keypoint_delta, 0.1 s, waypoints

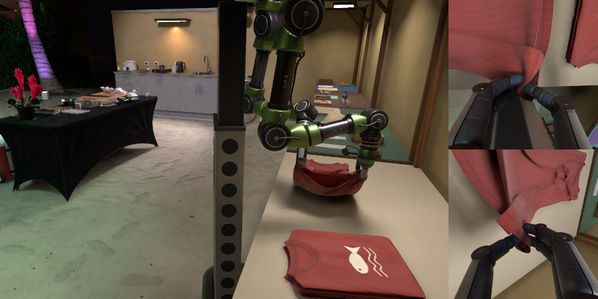R 531 461 1077, 16 84 52, 25 -54 80, 0, tips 0 -6 141, 12 7 144, -12 8 145. L 313 461 1145, -6 98 -20, -29 -21 -93, 0, tips 0 7 142, 12 -8 144, -12 -8 144. Base. Camera 1448, 0 32 95, 100 -1 0

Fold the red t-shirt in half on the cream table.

R500500499499500498499500498t500514493i500488495m500487494 L500500499t500487493i500511495m500511495 B502507500
